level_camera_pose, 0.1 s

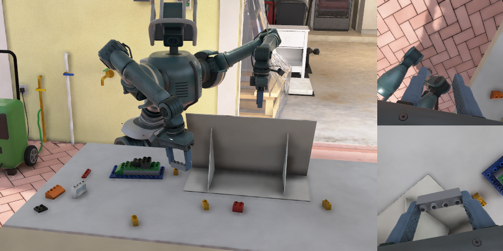R -25 641 1457, 13 98 16, -80 1 60, 63. L 301 565 1910, -1 100 0, -6 0 -100, 40. Base. Camera 737, 0 33 94, 100 -1 0
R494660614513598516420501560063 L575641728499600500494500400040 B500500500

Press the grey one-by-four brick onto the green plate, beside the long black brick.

R490660619515598515430499572053
